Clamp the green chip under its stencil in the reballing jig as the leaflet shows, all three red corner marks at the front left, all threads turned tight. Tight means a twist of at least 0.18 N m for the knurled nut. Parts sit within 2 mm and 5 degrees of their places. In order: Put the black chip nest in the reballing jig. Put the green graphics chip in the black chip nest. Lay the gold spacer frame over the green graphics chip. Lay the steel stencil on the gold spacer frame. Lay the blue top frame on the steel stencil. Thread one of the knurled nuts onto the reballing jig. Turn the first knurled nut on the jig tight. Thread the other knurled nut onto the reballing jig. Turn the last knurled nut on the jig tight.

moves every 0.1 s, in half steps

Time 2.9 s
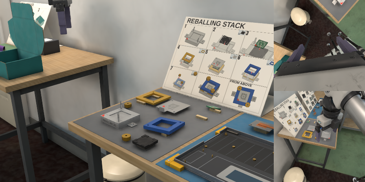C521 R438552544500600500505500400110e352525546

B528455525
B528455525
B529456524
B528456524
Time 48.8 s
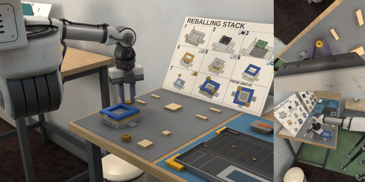C521 R486614531500600500595500530025e410539486

R500448500
R499448497500498500500e498466490
R496444485500486500500
R493448465500472500500
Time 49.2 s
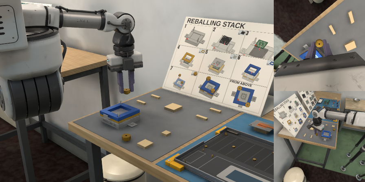C521 R485602529500600500593499537025e408532484

R490466437500452500500
R485486413497434501500e460476472
R483496403498426499500e454490471
R484500401498424499500
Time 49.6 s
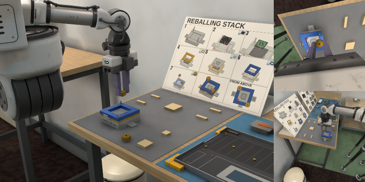C521 R482599510500600501564499577025e400527478

R484500401498424499500e459500474
R483502408498428499500e465506476
R489516434500448500500e478506486
R494530463500472500500e493508497
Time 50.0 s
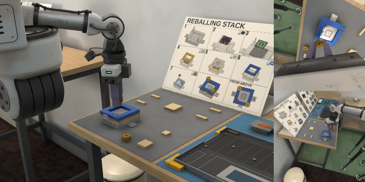C521 R479601493500600501524499597025e393527473

R498524484498488499500e496508500
hold
hold
hold
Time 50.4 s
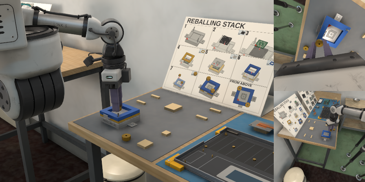C521 R479604492501600500521500598025e392528473

R500506500
R500510500
R503512499
R503510499
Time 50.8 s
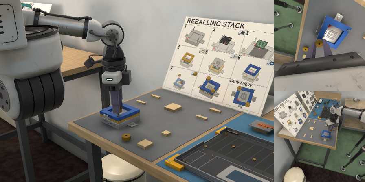C521 R479605492501600500521500598025e393528474

R501510498
hold
hold
hold
R500502500
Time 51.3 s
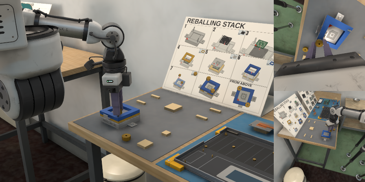C521 R479606492501600500521500598025e393529474

R500506500
R500506500
R498504499499508502500
R498504499499548502500
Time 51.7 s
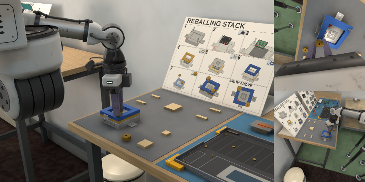C521 R479607492501600500528499596025e393530474

R498502499499594502500e498516504
R498502499499614502500
R498502499500618500500e498520504
R498502499500618500500
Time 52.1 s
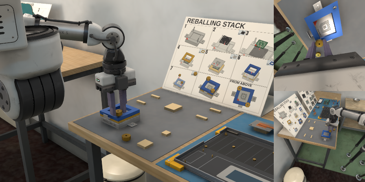C521 R479607492500600500590500543025e392534475

R500502500500618500500
R500502500500618500500e497520503
R500502500500618500500
R500502500500618500500e497520503
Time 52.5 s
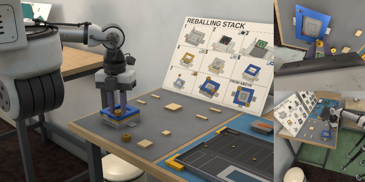C521 R479607492500600500591500458025e391538475

R500502500500618500500e499514502
R500502500500618500500
R500502500498616499500e499516502
R500502500498616499500
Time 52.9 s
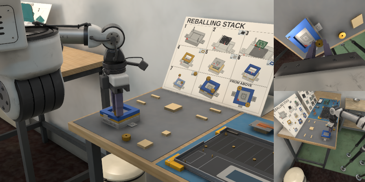C521 R479607492499600500525500403025e391542476

R503502499501618498500e497516501
R503502499499618497500
R501502498498616499500e497516501
R501502498500616500500
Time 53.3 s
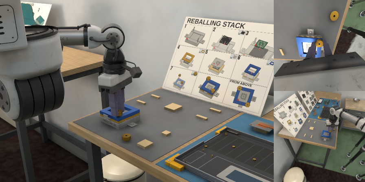C521 R479607492500600500441500419025e391545476

R501502498498618499500e497514501
R501502498498618499500
R501502498498618499500e497510501
R501502498498618499500
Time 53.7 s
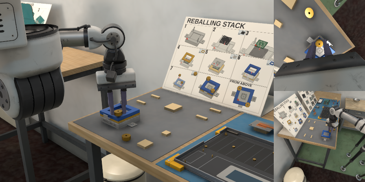C521 R479607492500600500400500495025e391548477

R501502498498616499500e500508500
R501502498498616499500
R499502497498618499500e500510500
R499502497499618497500
